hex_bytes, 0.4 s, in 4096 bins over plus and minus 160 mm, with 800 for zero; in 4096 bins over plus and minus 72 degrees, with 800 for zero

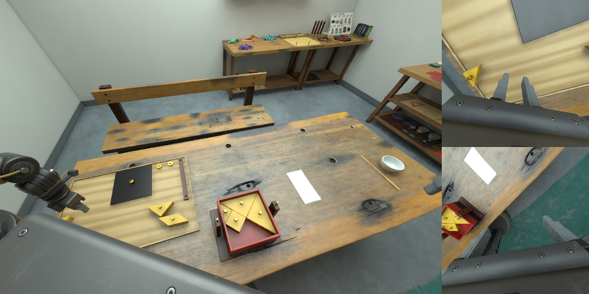R 549 344 162, 0 100 0, 96 0 -27, 110. L -569 658 257, 1 100 0, 96 -1 -28, 28. Base. Head 16 48. Camera 1554, 0 74 67, 100 0 0

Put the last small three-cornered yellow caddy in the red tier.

8008008008008008000005DE3788D780880D703BFC800800800800800
